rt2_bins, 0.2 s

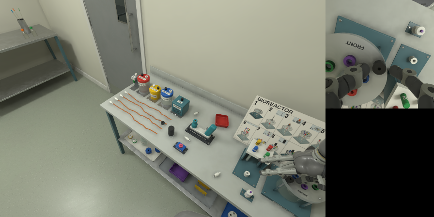R 429 -277 182, -1 0 -100, 8 100 0, 34, tips 0 -29 176, 30 125 157, 0 27 178, -30 125 157. Base. Camera 18 179 877, 67 20 -72, 28 -96 0

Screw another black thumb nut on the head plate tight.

0 128 128 127 128 128 213 198 128 128 128 128 128 128 128 128 128 128 128 128 128 128 128
